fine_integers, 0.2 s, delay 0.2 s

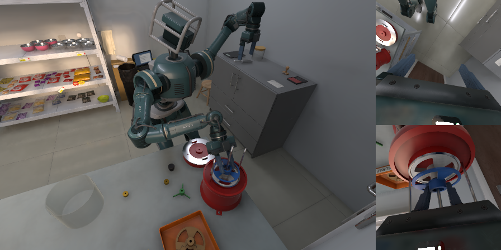R 596 -241 183, 62 -25 -74, 38 93 1, 39. L 317 270 441, 0 0 -100, 0 100 0, 110. Base. Camera 763 -653 775, -52 54 -66, 72 70 1
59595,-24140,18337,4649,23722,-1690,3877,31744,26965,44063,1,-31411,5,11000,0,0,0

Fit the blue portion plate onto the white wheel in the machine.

59521,-24228,17508,4646,23718,-1694,2879,31720,26984,44073,1,-31411,6,11000,-3,5,1
